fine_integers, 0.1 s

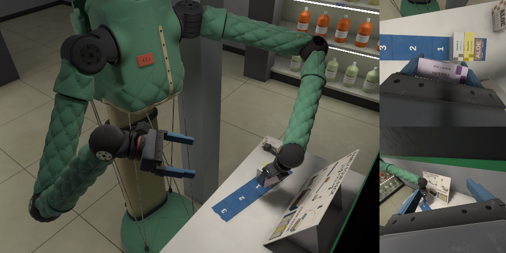R 649 -251 1380, 61 74 -29, 77 -64 -2, 110. L 619 192 961, -42 10 -90, 24 97 -1, 89. Base. Camera 1106 -621 1937, -61 50 -62, 66 75 -4
64914,-25107,138017,-19747,-9030,-14520,11000,61937,19188,96117,-3323,-26727,-669,8859,0,0,0

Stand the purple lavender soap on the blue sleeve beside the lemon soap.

64932,-25124,138008,-19749,-9026,-14514,11000,61799,19662,96135,-3845,-26652,-795,7647,-1,-1,2
